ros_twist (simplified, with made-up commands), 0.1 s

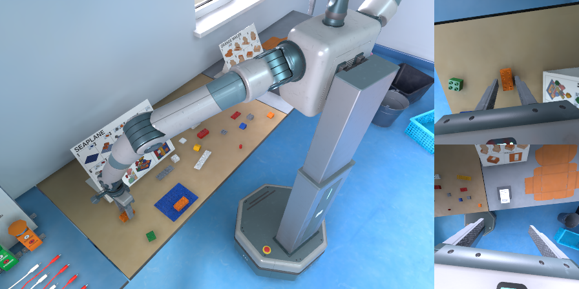R 414 -437 550, 0 0 -100, 0 -100 0, 128. L 277 780 32, 0 0 -100, 96 28 0, 47. Base. Camera -468 846 1168, 54 -40 -74, -59 -80 0

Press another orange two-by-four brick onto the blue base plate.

right_twist: {linear: {x: 0.004, y: 0.002, z: -0.001}, angular: {x: 0.00, y: 0.00, z: 0.00}}
right_gripper: {position: 0.128}
left_twist: {linear: {x: -0.001, y: -0.001, z: -0.012}, angular: {x: 0.00, y: 0.00, z: 0.00}}
left_gripper: {position: 0.047}
cmd_vel: {linear: {x: 0.000, y: 0.000}, angular: {z: 0.00}}
